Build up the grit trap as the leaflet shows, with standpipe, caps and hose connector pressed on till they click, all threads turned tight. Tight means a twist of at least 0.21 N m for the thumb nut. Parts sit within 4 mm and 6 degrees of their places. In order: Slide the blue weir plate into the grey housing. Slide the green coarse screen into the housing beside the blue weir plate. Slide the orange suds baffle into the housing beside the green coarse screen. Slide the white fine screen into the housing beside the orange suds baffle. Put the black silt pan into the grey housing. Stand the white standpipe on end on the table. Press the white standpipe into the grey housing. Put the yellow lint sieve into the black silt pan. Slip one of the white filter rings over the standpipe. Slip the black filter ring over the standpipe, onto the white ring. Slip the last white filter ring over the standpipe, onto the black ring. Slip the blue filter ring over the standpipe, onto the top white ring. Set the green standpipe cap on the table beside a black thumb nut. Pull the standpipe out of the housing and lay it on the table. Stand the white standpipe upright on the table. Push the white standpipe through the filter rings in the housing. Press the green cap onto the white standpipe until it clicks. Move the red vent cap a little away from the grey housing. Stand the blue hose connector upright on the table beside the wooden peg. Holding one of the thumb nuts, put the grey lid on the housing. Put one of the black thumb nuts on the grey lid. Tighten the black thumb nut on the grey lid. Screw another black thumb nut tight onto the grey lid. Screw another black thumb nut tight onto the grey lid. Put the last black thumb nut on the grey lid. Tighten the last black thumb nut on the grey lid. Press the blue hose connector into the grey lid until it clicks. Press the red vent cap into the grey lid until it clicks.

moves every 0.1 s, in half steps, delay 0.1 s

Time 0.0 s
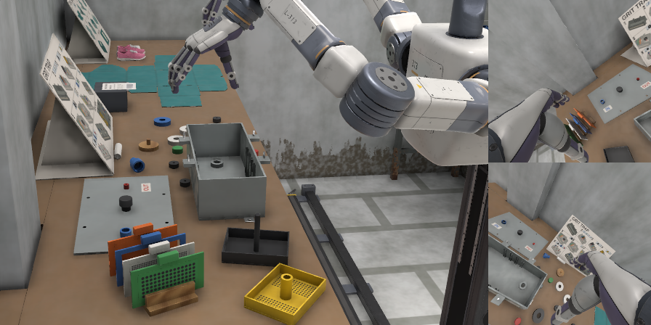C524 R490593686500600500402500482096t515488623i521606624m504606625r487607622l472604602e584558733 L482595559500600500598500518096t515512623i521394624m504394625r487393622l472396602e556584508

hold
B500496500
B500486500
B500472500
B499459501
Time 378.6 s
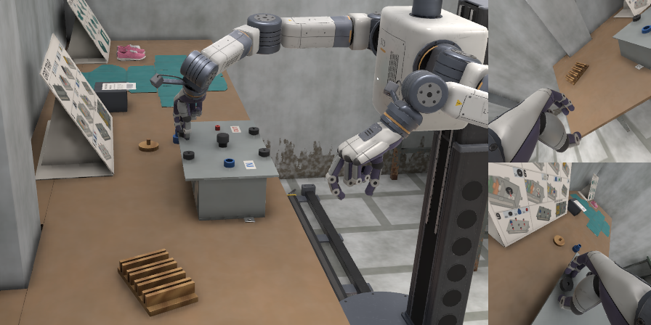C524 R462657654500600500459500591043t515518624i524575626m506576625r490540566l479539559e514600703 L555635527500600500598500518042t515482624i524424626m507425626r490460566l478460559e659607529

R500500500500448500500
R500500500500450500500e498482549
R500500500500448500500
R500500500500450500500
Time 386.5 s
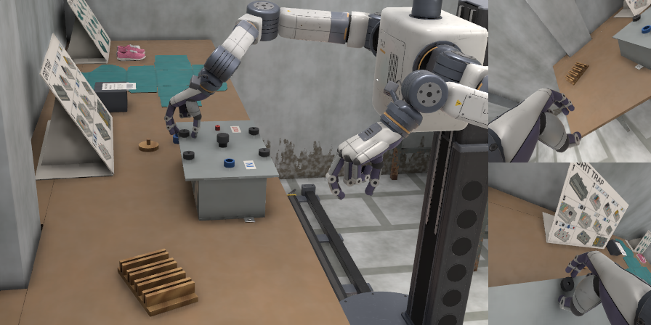C524 R462657654500600499411500545045t514517624i524578625m506576626r490540562l478540556e513596721 L555635527500600500598500518042t515482624i524424626m507425626r490460566l478460559e658607529

Ri500499500r500500502
hold
Rr500499501l501500501
hold
R500498500l500499501
Rl500499501
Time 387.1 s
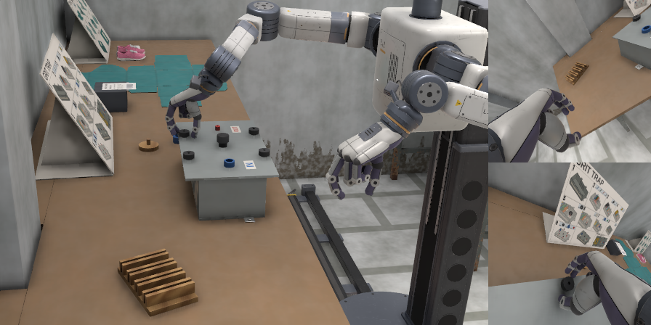C524 R463657654500600499411500545042t515518624i524575625m506575626r490540566l479540559e513596721 L555635527500600500598500518042t515482624i524424626m507425626r490460566l478460559e658607529

hold
hold
R498484510500494500500t500493501i500507500m500507500
R497466524500486500500
R490460556500472500500t500494500m500506500
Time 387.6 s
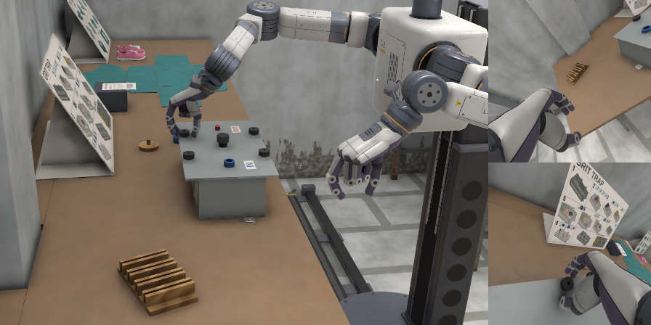C524 R462655655500600499409500542049t515515625i524579625m506579626r490540566l479539560e514594724 L555635527500600500598500518042t515482624i524424626m507425626r490460566l478460559e658607529

R487464586500456500500
R483472602500448500500e537484629
R482478605500446500500e546492624
R485496602502444499500e552508616
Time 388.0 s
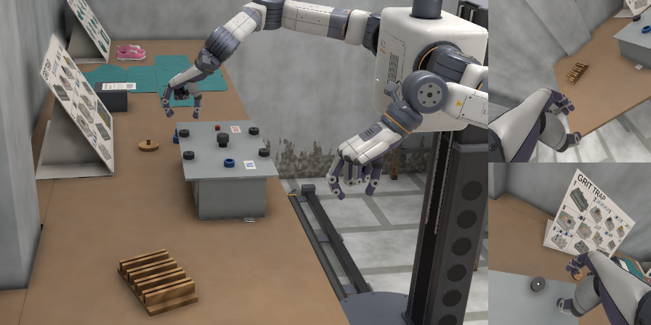C524 R460648670500600500401500516056t515511624i524582625m506583626r490540566l479539560e518592743 L555635527500600500598500518042t515482624i524424626m507425626r490460566l478460559e658608529

R486514600500444500500e556520605
R485538592500450500500e552526585
R483556591500454500500e547526567
R487566583500456500500
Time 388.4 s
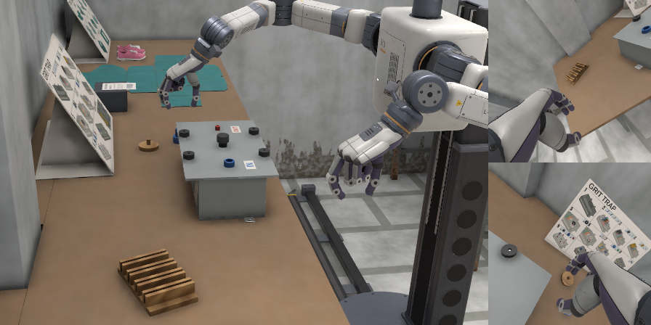C524 R456651692500600500403500476057t515511624i524582625m506583626r490540566l479539560e529595765 L555635527500600500598500518042t515482624i524424626m507425626r490460566l478460559e659607529

R487570580500456500500
R487566574500460500500
R489562567500464500500
R492552546501474502500
